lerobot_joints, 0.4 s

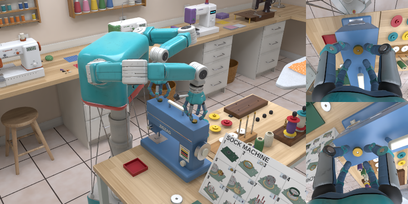R joints 104 59 -97 96 -70 76 156, 485 -229 319, 0 0 -100, 23 97 1, 44, tips 0 -28 123, 29 0 123, 0 29 123, -29 0 123. L joints 105 11 -73 99 -79 86 -155, 274 -90 317, 1 0 -100, -11 99 0, 43, tips 0 28 123, 29 0 123, 0 -29 123, -29 0 123. Torso joints 504. Base. Camera 702 -1425 1058, -29 83 -49, 95 33 0
{"right_j1.pos": 103.6, "right_j2.pos": 59.0, "right_j3.pos": -97.4, "right_j4.pos": 95.9, "right_j5.pos": -70.0, "right_j6.pos": 76.1, "right_j7.pos": 155.5, "right_grip.pos": 35, "right_thumb_x.pos": 0.0, "right_thumb_y.pos": -28.4, "right_thumb_z.pos": 123.1, "right_index_x.pos": 28.6, "right_index_y.pos": 0.0, "right_index_z.pos": 123.2, "right_middle_x.pos": 0.0, "right_middle_y.pos": 28.6, "right_middle_z.pos": 123.2, "right_ring_x.pos": -28.6, "right_ring_y.pos": 0.0, "right_ring_z.pos": 123.2, "left_j1.pos": 104.8, "left_j2.pos": 10.9, "left_j3.pos": -73.5, "left_j4.pos": 99.1, "left_j5.pos": -79.4, "left_j6.pos": 86.2, "left_j7.pos": -154.8, "left_grip.pos": 34, "left_thumb_x.pos": 0.0, "left_thumb_y.pos": 28.2, "left_thumb_z.pos": 122.9, "left_index_x.pos": 28.7, "left_index_y.pos": 0.0, "left_index_z.pos": 123.1, "left_middle_x.pos": 0.0, "left_middle_y.pos": -28.6, "left_middle_z.pos": 123.1, "left_ring_x.pos": -28.6, "left_ring_y.pos": 0.0, "left_ring_z.pos": 123.1, "t1.pos": 503.5, "forward.pos": 0.0, "left.pos": 0.0, "turn_left.pos": 0.0}

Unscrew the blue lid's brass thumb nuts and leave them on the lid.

{"right_j1.pos": 102.4, "right_j2.pos": 58.1, "right_j3.pos": -97.9, "right_j4.pos": 95.9, "right_j5.pos": -71.0, "right_j6.pos": 74.7, "right_j7.pos": 156.1, "right_grip.pos": 35, "right_thumb_x.pos": 0.0, "right_thumb_y.pos": -28.4, "right_thumb_z.pos": 123.2, "right_index_x.pos": 28.9, "right_index_y.pos": 0.0, "right_index_z.pos": 123.3, "right_middle_x.pos": 0.0, "right_middle_y.pos": 28.9, "right_middle_z.pos": 123.3, "right_ring_x.pos": -28.9, "right_ring_y.pos": 0.0, "right_ring_z.pos": 123.3, "left_j1.pos": 104.1, "left_j2.pos": 11.2, "left_j3.pos": -74.0, "left_j4.pos": 99.0, "left_j5.pos": -79.9, "left_j6.pos": 85.9, "left_j7.pos": -155.9, "left_grip.pos": 34, "left_thumb_x.pos": 0.0, "left_thumb_y.pos": 28.3, "left_thumb_z.pos": 123.0, "left_index_x.pos": 29.0, "left_index_y.pos": 0.0, "left_index_z.pos": 123.2, "left_middle_x.pos": 0.0, "left_middle_y.pos": -29.0, "left_middle_z.pos": 123.2, "left_ring_x.pos": -29.0, "left_ring_y.pos": 0.0, "left_ring_z.pos": 123.2, "t1.pos": 503.5, "forward.pos": 0.1, "left.pos": 0.0, "turn_left.pos": 0.0}
